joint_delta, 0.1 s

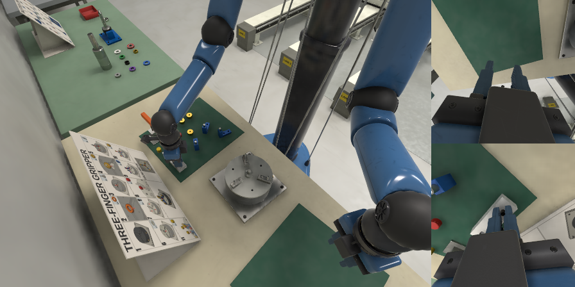R joints -12 27 46 1 -73 -126, 558 -108 40, 0 1 -100, 66 75 1, 9. L joints 27 19 93 0 -111 -56, 490 426 223, 0 0 -100, -48 -88 0, 35. Torso joints 834. Base. Camera 730 321 763, -37 -44 -82, -72 69 -5

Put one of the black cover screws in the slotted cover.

R501489534500476499497 L500500501500500500500 B500500500
